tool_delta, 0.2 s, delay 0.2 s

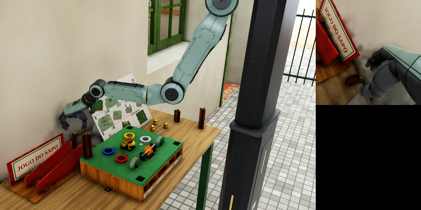R -380 737 1304, -5 98 21, -100 -5 4, 60, tips 19 17 148, 31 96 150, 8 96 150, -14 48 79. Base. Camera 857, 2 42 91, 100 -4 0

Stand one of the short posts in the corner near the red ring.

R509501540500494499470t501515500i500483500m500483500r500500499 B500500500
